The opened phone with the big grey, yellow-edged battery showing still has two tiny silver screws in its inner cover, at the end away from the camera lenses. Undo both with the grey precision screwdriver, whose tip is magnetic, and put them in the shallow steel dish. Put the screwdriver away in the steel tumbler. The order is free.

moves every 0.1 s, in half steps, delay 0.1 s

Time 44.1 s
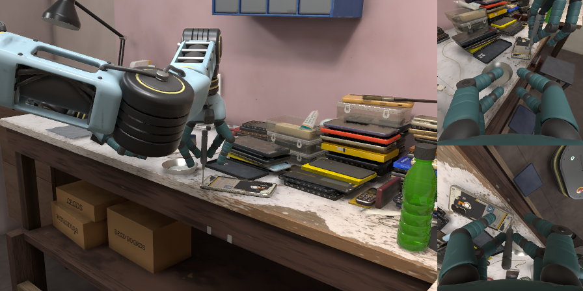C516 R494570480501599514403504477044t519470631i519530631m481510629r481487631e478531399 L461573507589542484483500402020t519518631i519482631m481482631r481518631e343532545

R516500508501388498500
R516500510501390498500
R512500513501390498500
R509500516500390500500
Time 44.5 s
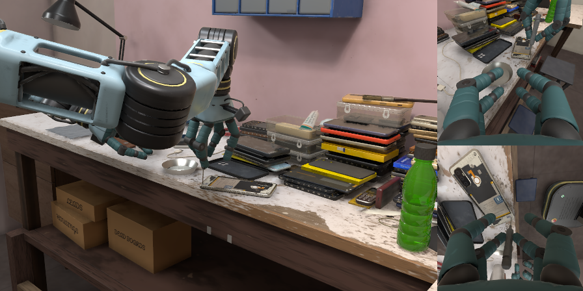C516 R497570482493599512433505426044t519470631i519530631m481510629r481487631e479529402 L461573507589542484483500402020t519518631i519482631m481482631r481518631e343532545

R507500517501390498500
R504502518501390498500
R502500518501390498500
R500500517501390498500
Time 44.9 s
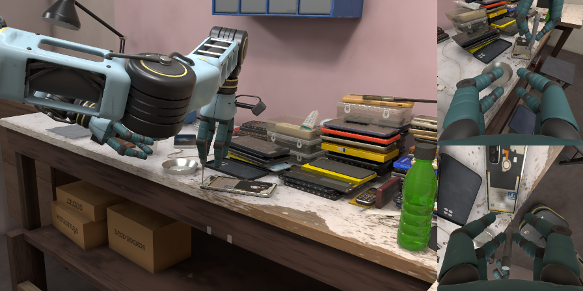C516 R498570484488599507486505401044t519470631i519530631m481510629r481487631e479527408 L461573507589542484483500402020t519518631i519482631m481482631r481518631e343532545

R498500518501392498500
R494500517501394498500
R492500516501398498500
R491500514501402498500
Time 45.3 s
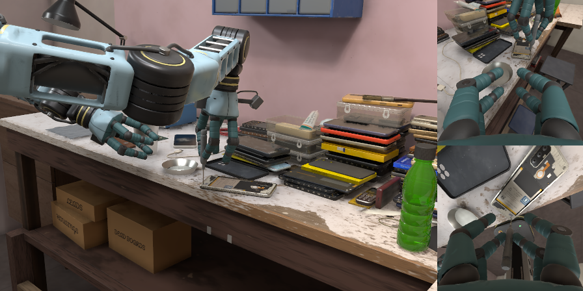C516 R498570487486599499542505410044t519470631i519530631m481510629r481487631e478525416 L461573507589542484483500402020t519518631i519482631m481482631r481518631e343532545

R489500513501404498500
R485500512500406500500
R484500509500406500500
R484500509500408500500
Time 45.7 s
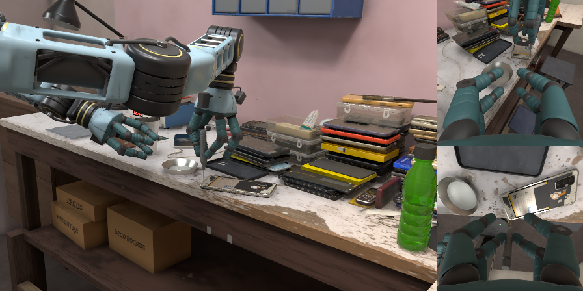C516 R496570489489599493582505442044t519470631i519530631m481510629r481487631e476523421 L461573507589542484483500402020t519518631i519482631m481482631r481518631e343532545

R483500507501408498500
R483500505501408498500
R482500502500406500500
R481500500500406500500
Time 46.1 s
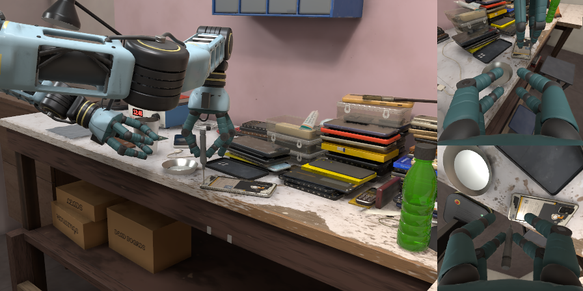C516 R494570490494599488599504489044t519470631i519530631m481510629r481487631e476522423 L461573507589542484483500402020t519518631i519482631m481482631r481518631e343532545

R480500497502404501500
R481500495502402501500
R482500491500398500500
R483500489500394500500
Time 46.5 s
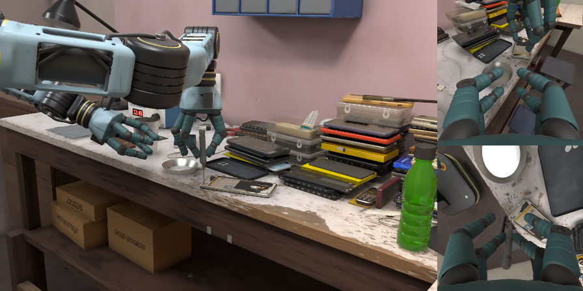C516 R491570490501599487592504540044t519470631i519530631m481510629r481487631e476521422 L461573507589542484482500402020t519518631i519482631m481482631r481518631e343532545

R484500486500392500500
R484500486500394500500
R488502485500402500500
R490502486499416502500
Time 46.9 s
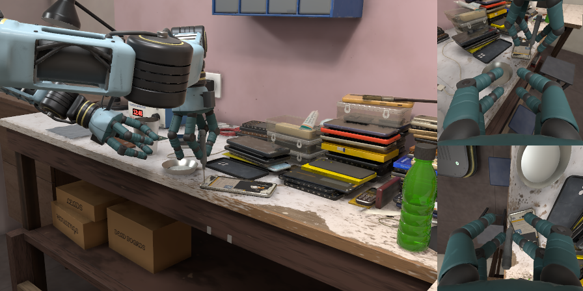C516 R489570488508599490555504583044t519470631i519530631m481510629r481487631e478520418 L461573507589542484482500402020t519518631i519482631m481482631r481518631e343532545

R493500489499442502500
hold
hold
hold
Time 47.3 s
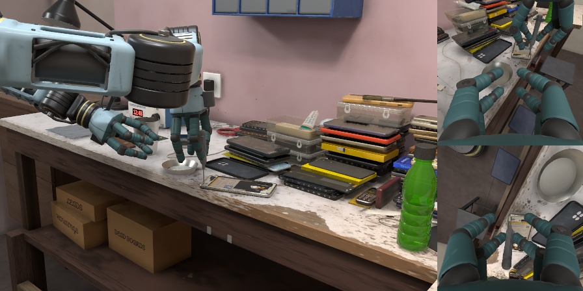C516 R488570487511599492528504596044t519470631i519530631m481510629r481487631e479520414 L461573507589542484482500402020t519518631i519482631m481482631r481518631e343532545

hold
hold
R500494500
R500486500500504500500
R501484504500524500500
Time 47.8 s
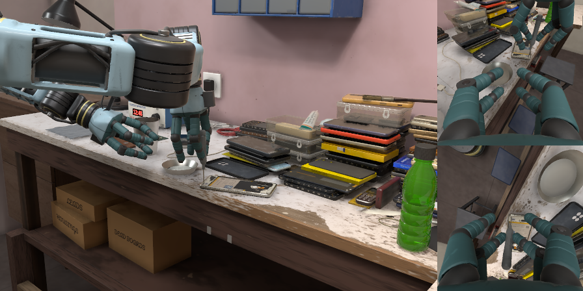C516 R488570487511599492526505596044t519470631i519530631m481510629r481487631e479520414 L461573507589542484483500402020t519518631i519482631m481482631r481518631e343532545

R504486508500550500500
R508490513500586500500
R514494516500618500500
R518498515500638500500e485510541
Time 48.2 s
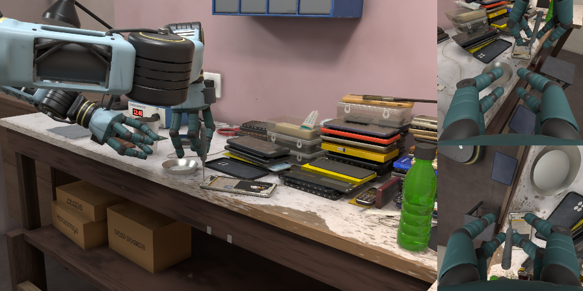C516 R489568488508599490546505589044t519470631i519530631m481510629r481487631e478519417 L461573507589542484483500402020t519518631i519482631m481482631r481518631e343532545

R521500512501648498500e486510538
R523500508501652498500e488512528
R523500502501654498500
R523500495500654500500
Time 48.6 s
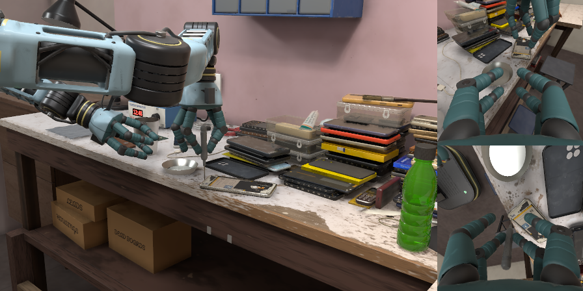C516 R492568490499599487594505532044t519470631i519530631m481510629r481487631e476520422 L461573507589542484483500402020t519518631i519482631m481482631r481518631e343532545

R522500491500654500500
R522500487500654500500
R519500481500654500500
R517498476500654500500
